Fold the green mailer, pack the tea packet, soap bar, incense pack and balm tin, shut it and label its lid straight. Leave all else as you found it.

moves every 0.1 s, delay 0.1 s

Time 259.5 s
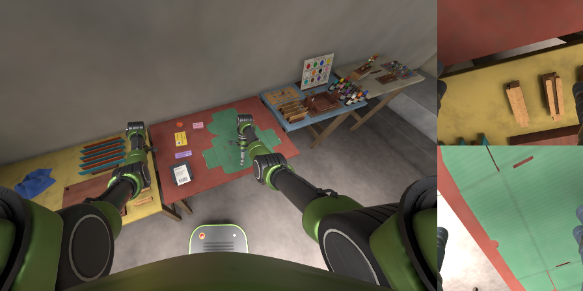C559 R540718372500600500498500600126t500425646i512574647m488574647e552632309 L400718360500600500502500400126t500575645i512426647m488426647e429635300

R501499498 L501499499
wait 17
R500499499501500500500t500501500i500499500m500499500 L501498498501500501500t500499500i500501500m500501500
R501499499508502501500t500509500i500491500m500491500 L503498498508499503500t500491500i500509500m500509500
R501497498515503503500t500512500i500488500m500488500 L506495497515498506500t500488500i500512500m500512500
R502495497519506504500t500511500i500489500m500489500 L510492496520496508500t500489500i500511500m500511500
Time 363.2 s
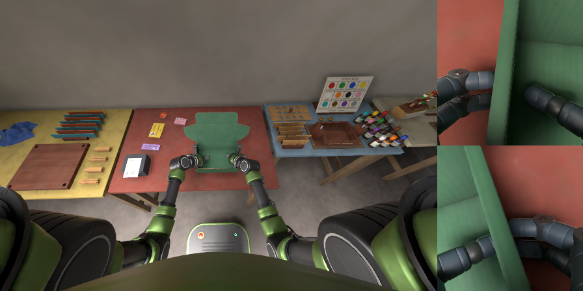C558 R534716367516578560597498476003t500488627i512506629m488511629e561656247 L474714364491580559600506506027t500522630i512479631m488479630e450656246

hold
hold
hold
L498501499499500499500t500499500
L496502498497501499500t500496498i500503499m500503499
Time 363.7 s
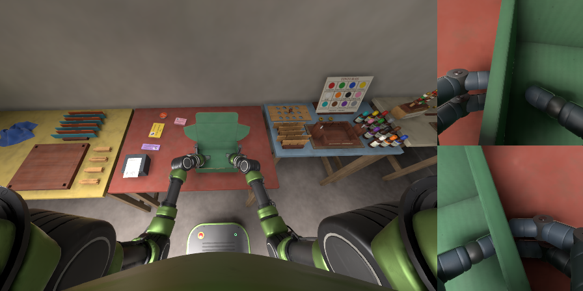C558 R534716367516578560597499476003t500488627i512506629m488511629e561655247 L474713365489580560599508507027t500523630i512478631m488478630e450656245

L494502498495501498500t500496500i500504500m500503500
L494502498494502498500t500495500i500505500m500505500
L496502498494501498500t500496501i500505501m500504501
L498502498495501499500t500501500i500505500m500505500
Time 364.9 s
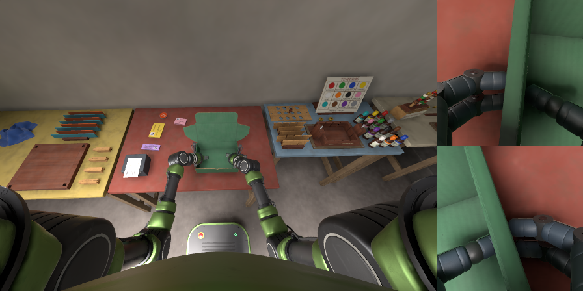C558 R534716367516578560597498476004t500488627i512506629m488511629e561655247 L472714364493586550600506505013t500521630i512490631m488491631e451655249

L501507499512500500500t500480486i500515490m500513490
L501507499512500501500t500484489i500514491m500513492
L501507498509500501500t500487492i500515492m500514493
Lt500490494i500511494m500510495
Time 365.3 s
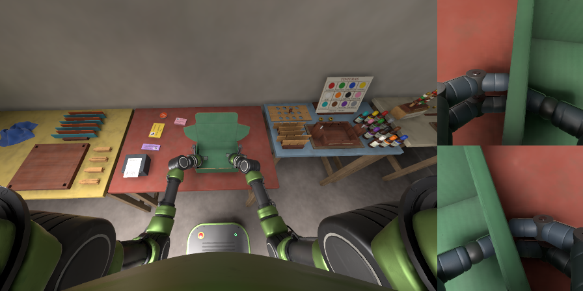C558 R534716367516578560597499476004t500488627i512506629m488511629e561656247 L472715365492581559600505506004t500514626i512493629m488493628e450656246

L503508498506502499500t500496498i500504498m500504498
L504509498506503497500t500500499i500499500m500499500
L504511498t500502500i500497500m500498500
L504513497t500503499m500498500
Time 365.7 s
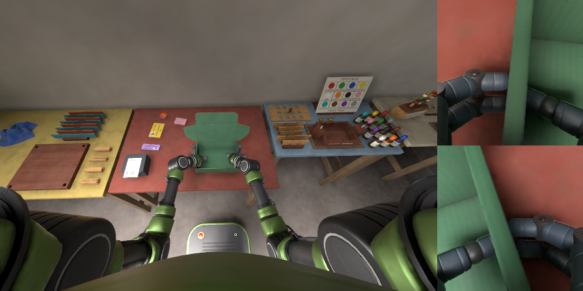C558 R534716367516578560597498476004t500488627i512506629m488511629e561656247 L472715365494581558600504505006t500514626i512491630m488491628e450656246

L503515497t500502500
L502517497
L501518497t500498500
L501518497t500496500i500501499
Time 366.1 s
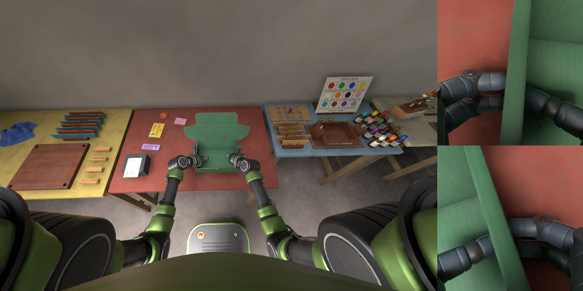C558 R534716368516578560597499476004t500488627i512506629m488511629e561656248 L473715365495581558600503504011t500517626i512489630m488489629e450656247

hold
Lt500498500
L501512497
L501507497
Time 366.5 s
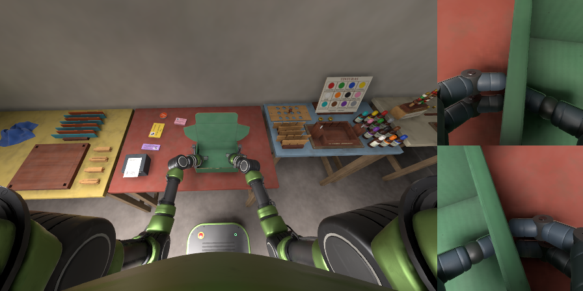C558 R534716368516578560597498476004t500488627i512506629m488511629e561656248 L473715365495582557600503504008t500514626i512489629m488489629e450656248

L501506497t500499499
hold
Li500502499m500502499
hold
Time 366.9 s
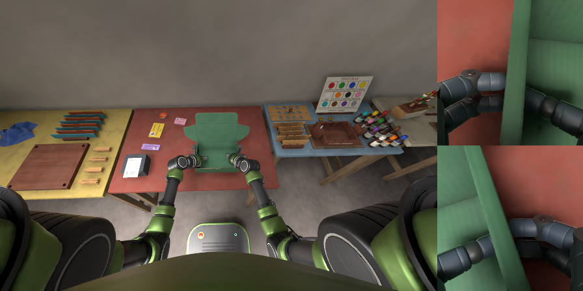C558 R534716367516578560597498476004t500488627i512506629m488511629e561656247 L473715365495581559600503504008t500514626i512489630m488489629e450656246

L501507497t500499499
hold
L500503497505500501500t500507501i500490500m500491500
L499495497504499503500t500511503i500486500m500487501
L499485497502499503500
L499473498500499502500t500509502i500491500m500490501
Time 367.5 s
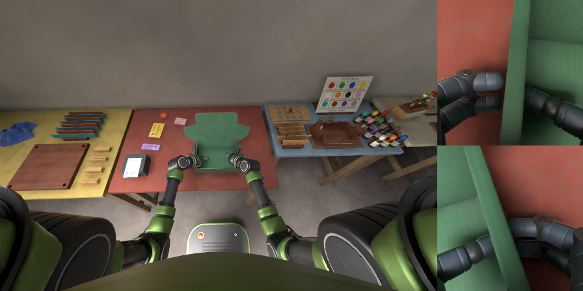C558 R534716367516578560597498476004t500488627i512506629m488511629e561656247 L473715364494581559600504504018t500518627i512483630m488483629e450656246

L500463500496500501500t500507502i500494501m500493501
L500458499492500500500t500505501
L508460500490500499500
L522467500490501498500
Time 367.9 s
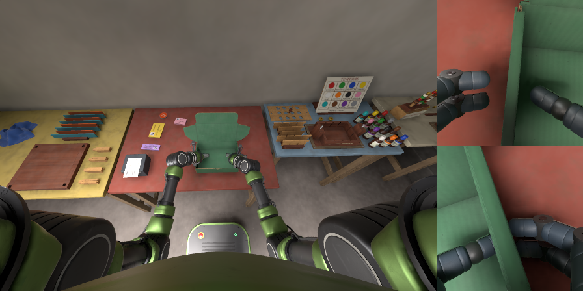C558 R534716367516578560597499476004t500488627i512506629m488511629e561656247 L473704364493583555600506504038t500528629i512473630m488473630e450656246

L538478500492501499500
L548489500494499503500
L544497500496497505500
L529500499
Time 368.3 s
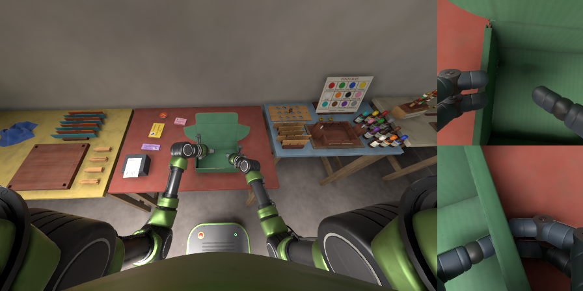C558 R534716367516578560597499476004t500488627i512506629m488511629e561655247 L483695364493588547600506504039t500529629i512472631m488472630e452655253

hold
hold
hold
hold
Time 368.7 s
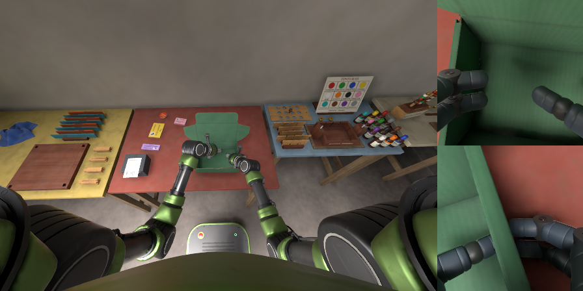C558 R534716367516578560597499476004t500488627i512506629m488511629e561656246 L490695363489589545599509506040t500529629i512472631m488472630e453655256

hold
hold
L499500499
L498500499
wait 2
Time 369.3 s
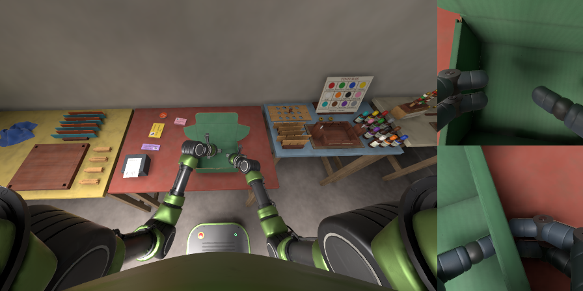C558 R534716367516578560597499476004t500488627i512506629m488511629e561655246 L490695363489589545599509506040t500529629i512472631m488472630e453655255

L500500500
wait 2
Rt500508495i500493496m500492496
R500501499t500500501i500499500m500499500
Rt500498500i500501500m500501500
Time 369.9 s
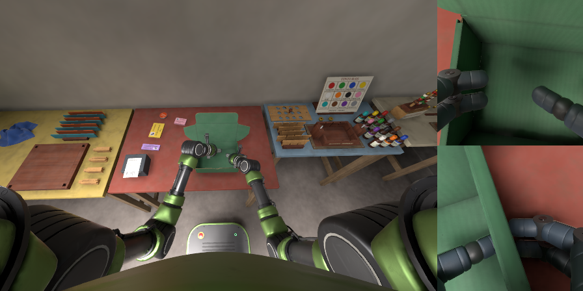C558 R534716367516578560597499476004t500488627i512506629m488511629e561655246 L489696364489589545599509506040t500529629i512472631m488472630e453655256

R501499499t500499500
R501498500t500499500i500501500m500501500
R501495500
R500487499t500490501i500515500m500510500
